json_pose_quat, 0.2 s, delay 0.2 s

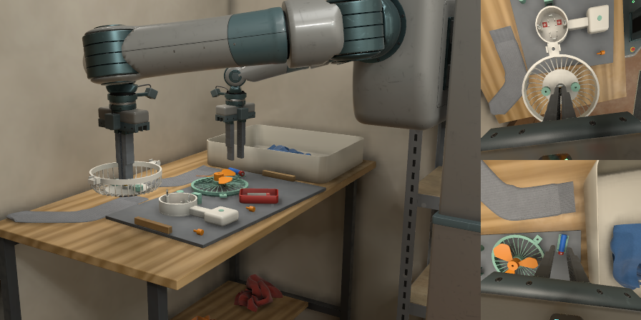R 713 -321 79, 0 0 -100, -25 -97 0, 30. L 658 230 149, 0 1 -100, -100 5 0, 5. Base. Camera -400 1298 569, 54 -80 -25, -83 -56 0
{"right": {"position": [0.713, -0.321, 0.079], "rotation": [0.002, -0.992, 0.124, 0.002], "gripper": 0.030}, "left": {"position": [0.658, 0.230, 0.149], "rotation": [0.001, -0.688, 0.726, 0.004], "gripper": 0.005}, "base": [0.000, 0.000, 0.000]}

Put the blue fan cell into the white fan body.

{"right": {"position": [0.713, -0.321, 0.077], "rotation": [0.001, -0.992, 0.124, -0.001]}, "left": {"rotation": [0.001, -0.688, 0.726, 0.003], "gripper": 0.000}}
